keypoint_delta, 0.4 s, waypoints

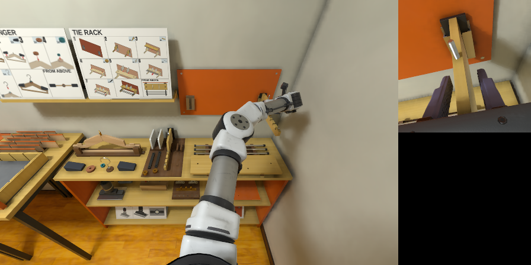R 368 424 741, 0 59 81, 100 0 0, 38. Base. Head 0 39. Camera 731, 0 63 78, 100 0 0

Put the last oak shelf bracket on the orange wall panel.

R490460430500500500500500500 B500500500 E498500
